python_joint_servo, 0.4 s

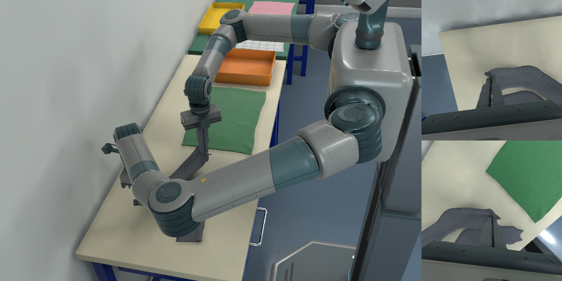R joints 81 26 -97 110 -102 82 -38, 531 -70 941, 1 0 -100, -83 -55 -1, 2. L joints 78 34 -88 89 79 -84 56, 663 200 941, 1 0 -100, 2 -100 0, 4. Torso joints 805. Base. Camera 180 1031 1949, 22 -73 -64, -97 -23 -6
right.servo_j([1.413, 0.459, -1.696, 1.921, -1.785, 1.432, -0.671])
right.gripper.move(0.002)
left.servo_j([1.355, 0.597, -1.544, 1.547, 1.377, -1.463, 0.982])
left.gripper.move(0.004)
torso.move(0.805)
base.move(0.000, 0.000, 0.000)

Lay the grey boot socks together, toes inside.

right.servo_j([1.399, 0.468, -1.727, 2.134, -1.828, 1.458, -0.593])
right.gripper.move(0.001)
left.servo_j([1.317, 0.755, -1.552, 1.910, 1.337, -1.480, 1.312])
left.gripper.move(0.000)
